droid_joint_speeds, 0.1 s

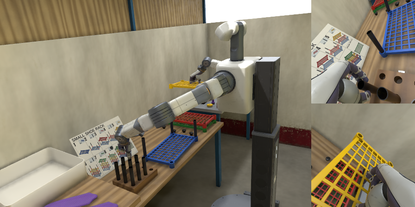R joints 32 71 -19 102 66 -72 18, 550 -449 352, 0 0 -100, 100 2 0, 34, tips 15 11 124, 15 75 125, 6 45 63, -10 43 56, -22 42 51. L joints 65 69 -94 76 125 -36 -62, 545 432 139, 0 0 -100, -71 70 0, 19, tips 15 -30 124, 24 -63 126, 6 -64 125, -10 -40 66, -21 -39 59. Torso joints 706. Base. Camera -390 1325 848, 59 -75 -30, -80 -59 -10

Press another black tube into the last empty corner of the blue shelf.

[0.01, -0.01, -0.01, 0.00, -0.01, -0.01, 0.00, 0.81, 0.000, 0.000, 0.000, 0.000, 0.000, 0.000, 0.000, 0.000, 0.000, 0.000, 0.000, 0.000, 0.000, 0.000, 0.000, 0.02, 0.00, 0.00, 0.00, -0.01, -0.02, 0.02, 0.84, 0.000, 0.044, 0.001, 0.001, -0.030, 0.002, 0.000, 0.013, 0.000, 0.000, 0.000, 0.000, 0.000, 0.000, 0.000, 0.000, 0.000, 0.000, 0.00]
